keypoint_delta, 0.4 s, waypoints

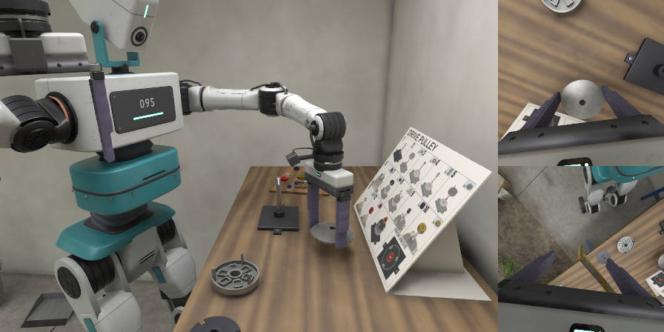R -275 113 419, 0 100 1, 82 -1 57, 128. L 171 389 684, 1 100 0, -35 1 94, 102. Camera 1273, -1 30 95, 100 5 0

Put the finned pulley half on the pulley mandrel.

R500500501 L448417611502499490495500509
